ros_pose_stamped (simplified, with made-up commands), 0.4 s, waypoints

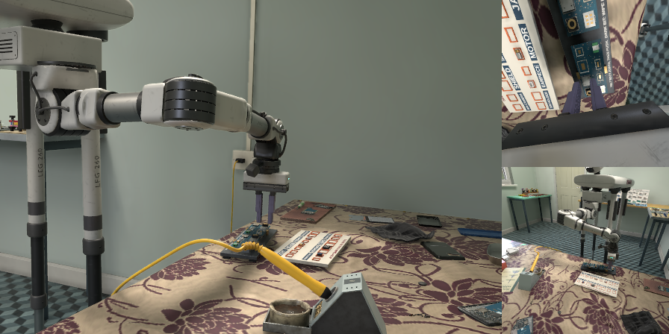R 539 372 56, 0 0 -100, -92 -38 0, 18. Base. Camera 1211 -631 332, -58 81 -12, 81 59 4
pose: {position: {x: 0.5390, y: 0.3716, z: 0.0560}, orientation: {x: 0.832, y: -0.555, z: 0.000, w: 0.002}}
gripper: {position: 0.0180}
base: {forward: 0.0000, left: 0.0000, turn_left: 0.000}

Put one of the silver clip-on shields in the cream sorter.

pose: {position: {x: 0.5360, y: 0.3705, z: 0.0520}, orientation: {x: 0.832, y: -0.554, z: 0.000, w: 0.003}}
base: {forward: 0.0000, left: 0.0002, turn_left: 0.000}
